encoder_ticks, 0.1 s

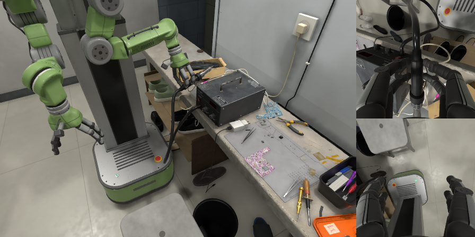R joints -2 -47 55 101 129 137 -128, 325 -183 133, 3 2 -100, -19 -98 -3, 126, tips 18 -74 147, 18 74 147, -18 74 147, -18 -74 147. L joints 98 -61 23 134 55 -107 -52, 154 324 118, 34 17 -92, -92 -16 -37, 22, tips 18 21 145, 18 -17 146, -18 -16 146, -18 24 146. Torso joints 627. Camera 916 -62 673, -68 30 -67, 43 90 -4
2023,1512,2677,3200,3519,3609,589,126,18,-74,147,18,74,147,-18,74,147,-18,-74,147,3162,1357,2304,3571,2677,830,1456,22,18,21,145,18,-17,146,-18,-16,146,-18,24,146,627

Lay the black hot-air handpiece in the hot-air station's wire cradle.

2023,1512,2677,3200,3520,3609,589,126,18,-74,147,18,74,147,-18,74,147,-18,-74,147,3159,1356,2304,3572,2675,833,1457,9,19,18,144,18,-12,144,-18,-12,144,-18,19,144,627
